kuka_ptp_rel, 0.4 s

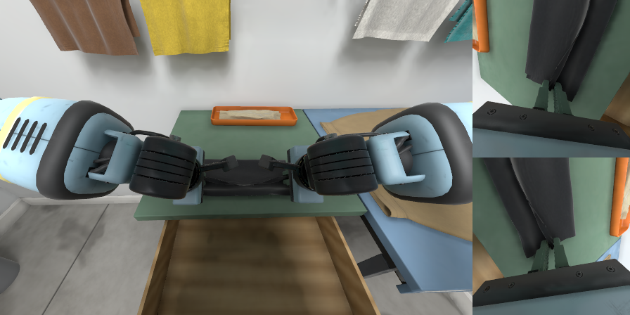R joints 142 39 -106 132 61 -80 7, 499 -138 822, 55 1 -83, 83 1 55, 12. L joints 141 31 -104 129 62 -82 12, 495 92 822, 55 -1 -83, -83 0 -55, 12. Torso joints 253. Base. Head 0 45. Camera 241 0 1156, 71 0 -71, 0 -100 0

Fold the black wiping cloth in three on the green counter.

R: PTP_REL {A1 0.43, A2 -0.29, A3 2.06, A4 -3.13, A5 10.84, A6 0.00, A7 -5.06}
L: PTP_REL {A1 -0.19, A2 0.56, A3 2.56, A4 -2.88, A5 10.07, A6 0.74, A7 -5.02}
